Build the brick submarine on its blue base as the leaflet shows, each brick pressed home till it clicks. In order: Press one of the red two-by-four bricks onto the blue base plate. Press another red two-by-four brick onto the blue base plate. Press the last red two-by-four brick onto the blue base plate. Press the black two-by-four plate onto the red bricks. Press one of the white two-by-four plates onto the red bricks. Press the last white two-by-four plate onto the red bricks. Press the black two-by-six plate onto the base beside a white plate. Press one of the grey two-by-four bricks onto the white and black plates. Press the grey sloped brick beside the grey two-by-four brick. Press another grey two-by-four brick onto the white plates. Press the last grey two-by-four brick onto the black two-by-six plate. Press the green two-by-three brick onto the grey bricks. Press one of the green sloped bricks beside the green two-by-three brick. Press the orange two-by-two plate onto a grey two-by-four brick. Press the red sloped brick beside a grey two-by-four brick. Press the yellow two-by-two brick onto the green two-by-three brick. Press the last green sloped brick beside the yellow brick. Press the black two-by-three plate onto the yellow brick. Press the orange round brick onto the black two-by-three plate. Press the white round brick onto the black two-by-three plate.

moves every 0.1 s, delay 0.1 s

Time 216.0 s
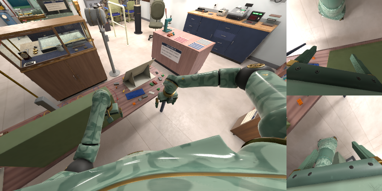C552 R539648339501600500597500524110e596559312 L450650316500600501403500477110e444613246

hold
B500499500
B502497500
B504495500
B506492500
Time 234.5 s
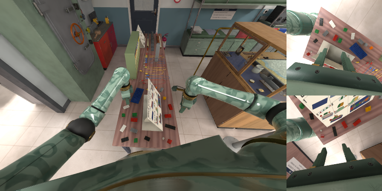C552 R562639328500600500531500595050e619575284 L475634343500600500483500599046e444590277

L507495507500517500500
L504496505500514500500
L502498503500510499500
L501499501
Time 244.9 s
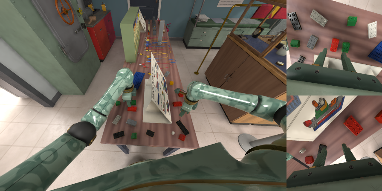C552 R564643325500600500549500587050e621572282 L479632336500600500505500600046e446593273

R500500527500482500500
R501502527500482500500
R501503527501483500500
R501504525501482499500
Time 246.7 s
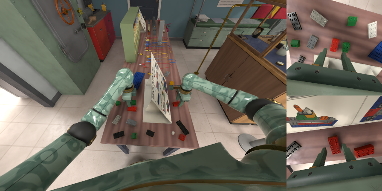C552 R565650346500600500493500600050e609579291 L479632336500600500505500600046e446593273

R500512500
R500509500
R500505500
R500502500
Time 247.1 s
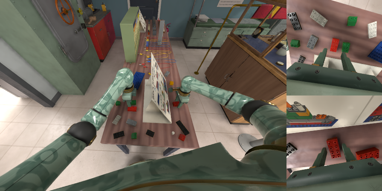C552 R565655347500600500492500600050e607581291 L479632336500600500505500600046e446593273

hold
hold
R499500499501500500460
R500500499501500500460
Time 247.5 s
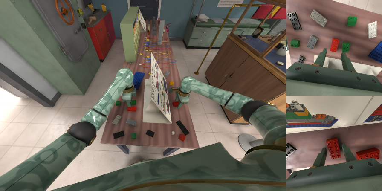C552 R565655347500600500492500600047e607582291 L479632336500600500505500600046e446593273

R500499500500500500468
R500499500
hold
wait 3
R500494499
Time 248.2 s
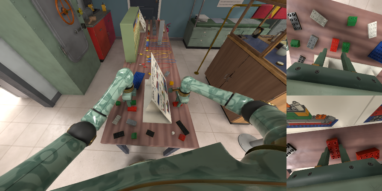C552 R565655347500600500492500600030e607582291 L479632336500600500505500600046e445593273

R500488499
R500482500
R500479499500501500500
R500483492500508500500
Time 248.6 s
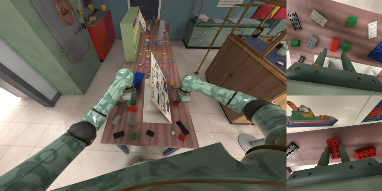C552 R565651346500600500492500600030e608580291 L479632336500600500505500600046e445593273

R501489483499515500500
R500490474499517500500
R499489467500518500500
R496490461500518500500
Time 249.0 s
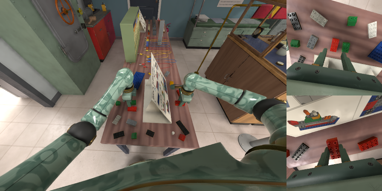C552 R565644338500600501514499599030e616574287 L479632336500600500505500600046e445593273

R493492457499518501500
R490494456499518501500
R488496456499517500500
R485499457499517500500
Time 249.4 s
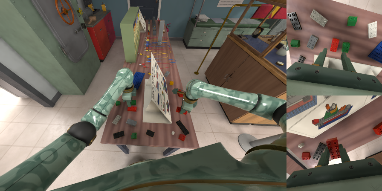C552 R561641320500600501540499592030e622571281 L479632336500600500505500600046e445593273

R483501457499518500500
R482502459499518500500
R480503460499518500500
R477505462500518501500
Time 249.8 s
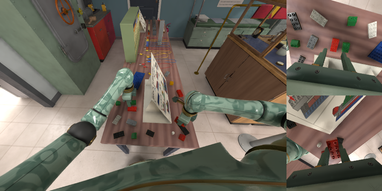C552 R554641302500600500563500578030e621574279 L479632336500600500505500600046e445593273

R475508464500518501500
R473510466499518500500
R470512470499518500500
R467517481500518500500e470537496
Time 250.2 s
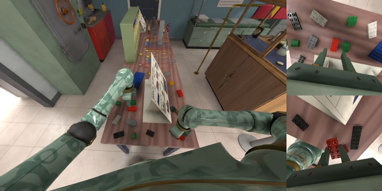C552 R543645286500600500581500558030e613586278 L479632336500600500505500600046e445593273

R466519493500518500500
R473516505500519500500
R482512515500518501500
R490507515500514501500
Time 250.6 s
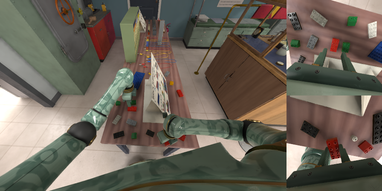C552 R531652285500600500594500533030e602597278 L479632336500600500505500600046e446593273

R495504510501510500500
R498503505501505500500
R500503502
R500502500
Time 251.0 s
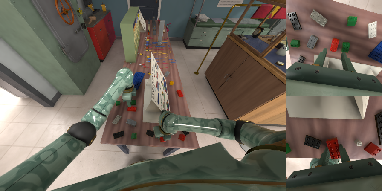C552 R529654289500600500598500522030e600598278 L479632336500600500505500600046e446593273

R500501500
R500501499
hold
hold
R500500500
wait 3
R500500500500500500514
hold
